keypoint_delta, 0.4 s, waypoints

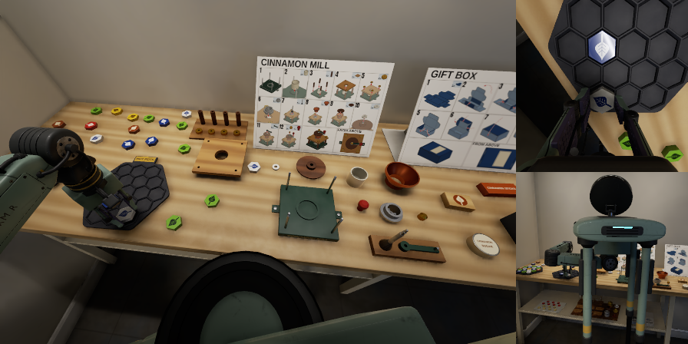R -367 496 252, -1 100 0, 56 0 83, 39. Base. Head -10 52. Camera 541, 0 79 62, 100 0 0

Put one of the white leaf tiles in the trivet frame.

R500510500504500507494500493 B500500500 E500499
